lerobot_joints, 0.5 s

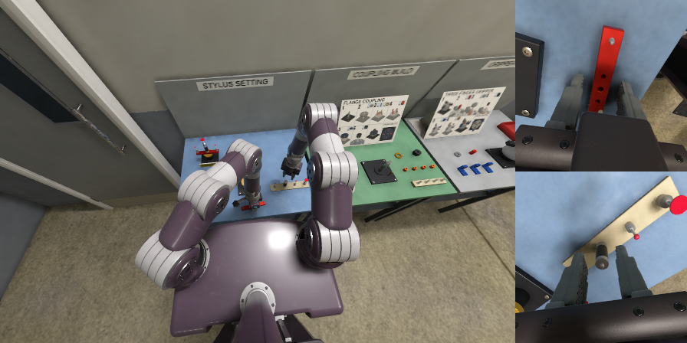R joints 5 57 19 92 0 12 -156, 444 -225 964, -1 0 -100, -48 -88 0, 36. L joints -38 68 24 89 2 -1 -45, 325 -17 880, 0 0 -100, -99 -16 0, 44. Torso joints 931. Base. Camera 10 -9 1790, 50 -5 -86, -11 -99 0
{"right_j1.pos": 5.2, "right_j2.pos": 56.8, "right_j3.pos": 19.0, "right_j4.pos": 92.3, "right_j5.pos": -0.3, "right_j6.pos": 12.2, "right_j7.pos": -156.1, "right_grip.pos": 39, "left_j1.pos": -37.9, "left_j2.pos": 67.5, "left_j3.pos": 24.1, "left_j4.pos": 89.5, "left_j5.pos": 2.3, "left_j6.pos": -1.2, "left_j7.pos": -45.5, "left_grip.pos": 47, "t1.pos": 930.9, "forward.pos": 0.0, "left.pos": 0.0, "turn_left.pos": 0.0}

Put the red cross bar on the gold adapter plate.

{"right_j1.pos": 5.2, "right_j2.pos": 56.8, "right_j3.pos": 19.0, "right_j4.pos": 92.3, "right_j5.pos": -0.3, "right_j6.pos": 12.2, "right_j7.pos": -156.1, "right_grip.pos": 39, "left_j1.pos": -38.1, "left_j2.pos": 69.7, "left_j3.pos": 22.4, "left_j4.pos": 89.6, "left_j5.pos": 6.0, "left_j6.pos": -1.9, "left_j7.pos": -48.9, "left_grip.pos": 47, "t1.pos": 930.9, "forward.pos": -0.1, "left.pos": 0.0, "turn_left.pos": 0.0}
